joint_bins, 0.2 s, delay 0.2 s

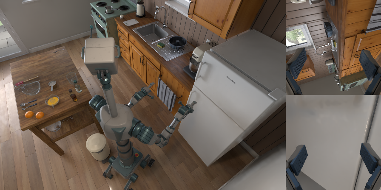R joints 22 9 10 107 4 -74 92, 612 -365 1055, 81 -15 -56, 55 -10 83, 96. L joints 12 -5 -25 119 -27 -61 100, 561 67 1103, 96 -3 -26, -25 20 -95, 96. Torso joints 474. Base. Camera -382 -519 2358, 50 37 -78, 59 -81 -1

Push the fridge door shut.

128 128 128 128 128 128 128 254 128 128 128 128 128 128 128 255 128 128 128 128
